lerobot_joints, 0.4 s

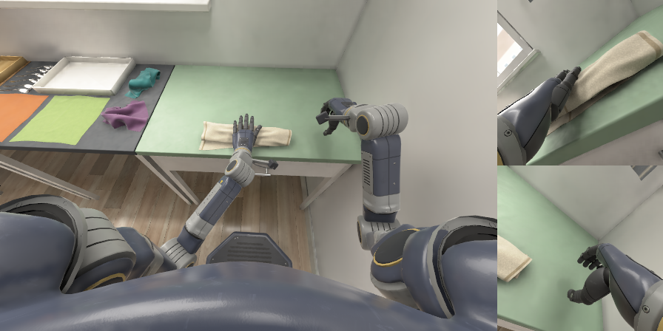R joints 49 35 -48 115 20 -84 15, 526 -243 908, 26 0 -97, 97 0 26, 60, tips 15 9 124, 21 84 125, 4 84 125, -12 84 122, -27 87 109. L joints -36 5 1 99 -45 -50 48, 523 24 782, 51 -1 -86, -86 -1 -51, 30, tips 58 -104 72, 26 -144 96, 4 -154 102, -18 -145 98, -40 -122 86. Torso joints 491. Base. Head 3 60. Camera 98 2 1335, 49 3 -87, 5 -100 0
{"right_j1.pos": 48.7, "right_j2.pos": 35.3, "right_j3.pos": -48.0, "right_j4.pos": 115.3, "right_j5.pos": 20.3, "right_j6.pos": -84.4, "right_j7.pos": 14.9, "right_grip.pos": 62, "right_thumb_x.pos": 14.8, "right_thumb_y.pos": 9.3, "right_thumb_z.pos": 124.3, "right_index_x.pos": 21.4, "right_index_y.pos": 84.4, "right_index_z.pos": 125.4, "right_middle_x.pos": 3.7, "right_middle_y.pos": 84.1, "right_middle_z.pos": 125.3, "right_ring_x.pos": -12.5, "right_ring_y.pos": 84.5, "right_ring_z.pos": 121.6, "right_little_x.pos": -27.4, "right_little_y.pos": 86.9, "right_little_z.pos": 109.4, "left_j1.pos": -36.3, "left_j2.pos": 4.9, "left_j3.pos": 0.9, "left_j4.pos": 98.9, "left_j5.pos": -44.5, "left_j6.pos": -49.8, "left_j7.pos": 47.7, "left_grip.pos": 31, "left_thumb_x.pos": 57.6, "left_thumb_y.pos": -104.1, "left_thumb_z.pos": 72.5, "left_index_x.pos": 26.4, "left_index_y.pos": -143.5, "left_index_z.pos": 96.2, "left_middle_x.pos": 3.8, "left_middle_y.pos": -153.6, "left_middle_z.pos": 101.6, "left_ring_x.pos": -18.1, "left_ring_y.pos": -144.7, "left_ring_z.pos": 97.9, "left_little_x.pos": -40.3, "left_little_y.pos": -122.1, "left_little_z.pos": 86.4, "t1.pos": 490.9, "forward.pos": 0.0, "left.pos": 0.0, "turn_left.pos": 0.0, "pan.pos": 2.9, "tilt.pos": 60.2}

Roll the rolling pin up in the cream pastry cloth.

{"right_j1.pos": 48.6, "right_j2.pos": 35.4, "right_j3.pos": -47.9, "right_j4.pos": 115.2, "right_j5.pos": 20.3, "right_j6.pos": -84.4, "right_j7.pos": 15.0, "right_grip.pos": 62, "right_thumb_x.pos": 14.9, "right_thumb_y.pos": 9.1, "right_thumb_z.pos": 124.3, "right_index_x.pos": 21.3, "right_index_y.pos": 84.6, "right_index_z.pos": 125.4, "right_middle_x.pos": 3.8, "right_middle_y.pos": 84.5, "right_middle_z.pos": 125.3, "right_ring_x.pos": -12.4, "right_ring_y.pos": 84.9, "right_ring_z.pos": 121.6, "right_little_x.pos": -27.3, "right_little_y.pos": 87.0, "right_little_z.pos": 109.4, "left_j1.pos": -34.6, "left_j2.pos": 8.5, "left_j3.pos": 1.9, "left_j4.pos": 95.1, "left_j5.pos": -42.3, "left_j6.pos": -48.8, "left_j7.pos": 44.9, "left_grip.pos": 32, "left_thumb_x.pos": 55.3, "left_thumb_y.pos": -102.0, "left_thumb_z.pos": 77.9, "left_index_x.pos": 26.8, "left_index_y.pos": -144.0, "left_index_z.pos": 95.8, "left_middle_x.pos": 3.9, "left_middle_y.pos": -153.8, "left_middle_z.pos": 101.4, "left_ring_x.pos": -17.5, "left_ring_y.pos": -144.1, "left_ring_z.pos": 98.8, "left_little_x.pos": -39.6, "left_little_y.pos": -121.0, "left_little_z.pos": 86.7, "t1.pos": 490.6, "forward.pos": 0.0, "left.pos": -0.1, "turn_left.pos": 0.0, "pan.pos": 2.9, "tilt.pos": 60.2}
